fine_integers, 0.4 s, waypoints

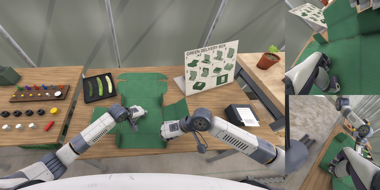R 316 -121 872, 1 0 -100, 0 100 0, 0, tips 15 39 124, 17 50 125, 6 43 70, -10 40 62, -21 40 56. L 459 21 799, 3 -2 -100, -64 77 -3, 25, tips 17 -19 106, 16 -74 108, 6 -44 74, -10 -40 66, -22 -39 60. Base. Head 0 53. Camera 119 0 1491, 61 0 -79, 0 -100 0
31600,-12123,87233,-55,31339,-13,0,1520,3889,12413,1679,5019,12521,613,4327,6993,-961,3989,6197,-2068,3961,5578,45889,2136,79880,-10674,29351,-377,2529,1735,-1885,10614,1631,-7437,10764,598,-4392,7432,-970,-4007,6644,-2152,-3897,5971,0,0,0,-6,9182

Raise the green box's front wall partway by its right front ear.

32200,-12123,87433,-59,31380,-16,0,1926,7198,10730,2394,1755,10636,614,4329,6501,-952,4073,5721,-2103,4047,5255,45788,2275,77812,-10628,29445,-540,2709,1885,-1734,10989,1531,-7637,10864,599,-4391,7393,-975,-4045,6632,-2051,-3902,5970,-2,-52,-1,3,9181
